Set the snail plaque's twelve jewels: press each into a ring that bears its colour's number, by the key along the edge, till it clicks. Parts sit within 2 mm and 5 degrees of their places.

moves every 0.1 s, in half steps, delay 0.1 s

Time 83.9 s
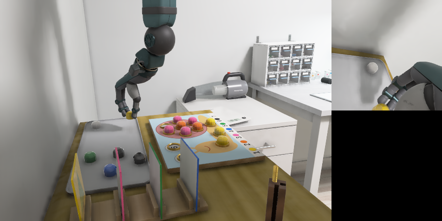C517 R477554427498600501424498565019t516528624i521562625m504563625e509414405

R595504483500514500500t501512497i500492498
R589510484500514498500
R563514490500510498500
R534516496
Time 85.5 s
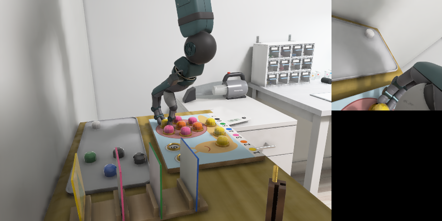C517 R498562423499600501431498573019t516528624i521562625m504563625e515422411

R500502500t501506499i500496499m500498499
Rt500499500i500499500m500499500
Rt500498500i500502500m500502500
R502498500t500496500i500504500m500504500
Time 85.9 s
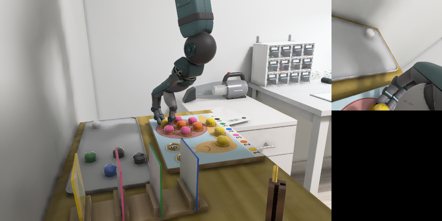C517 R498562423499600501431498573022t516526624i522563626m504564625e515422411

R500488500t500490500i500513500m500512500
R497478505t500492500i499513500m500511500
R489474517500502500500t500496500i499507500m500507500
R484474528
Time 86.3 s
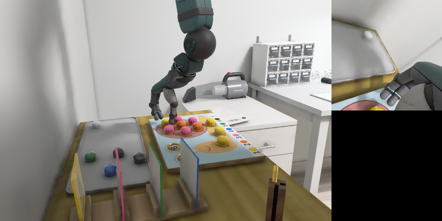C517 R497558425499600501432498573042t515519624i521576626m504575625e515418411

R480484531
R483500526500502500500
R489512515
R497520505
